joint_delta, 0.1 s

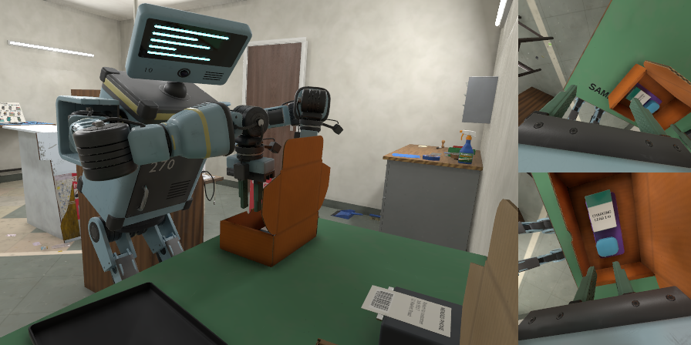R joints 114 27 -77 100 91 -96 -19, 492 -80 118, 0 10 -99, 100 3 0, 30. L joints 131 41 -91 101 -75 94 -95, 498 185 173, -2 -7 -100, 41 -91 5, 96. Torso joints 402. Base. Camera 962 -710 358, -57 80 -20, 81 59 4

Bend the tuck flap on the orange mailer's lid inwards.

R486529511518507516489500 L517494499475525497575500 T501 B500500500
